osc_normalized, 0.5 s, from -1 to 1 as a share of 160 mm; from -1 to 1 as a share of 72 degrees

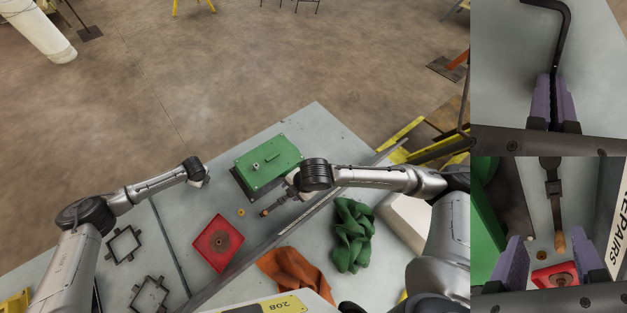R 316 -242 178, 0 3 -100, -90 -43 -1, 48. L 464 108 12, 0 1 -100, 87 -49 0, 4. Base. Camera 220 -11 754, 42 -8 -90, -18 -98 0

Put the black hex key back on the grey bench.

[-0.031, -0.032, -0.463, -0.016, -0.005, -0.026, -0.02, 0.001, 0.004, -0.001, 0.001, 0.001, 0.000, 0.56, 0.000, 0.000, 0.000]
